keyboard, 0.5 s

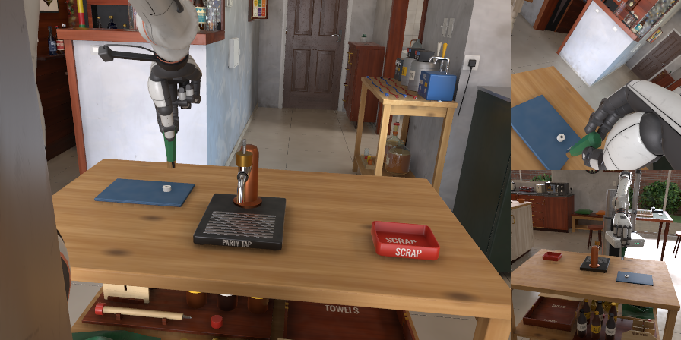R -187 248 936, 2 99 17, -18 -16 97, 20, tips 21 48 176, 35 88 177, 9 88 178, -14 61 80, -31 59 72. Camera 443, 1 34 94, 100 -3 0

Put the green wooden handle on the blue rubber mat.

> a32 f29 w18 k4 e13 j3 x15
